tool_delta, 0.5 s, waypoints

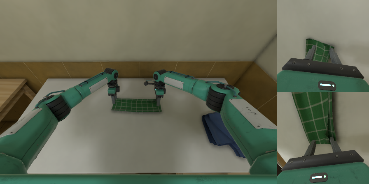R 139 713 525, -1 95 -30, 0 30 95, 51. L -174 708 542, 0 97 -24, 2 24 97, 50. Base. Head 0 49. Camera 1545, 0 75 66, 100 0 0

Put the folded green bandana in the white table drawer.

R499504496497500500500 L500503497497500500500 B500500500
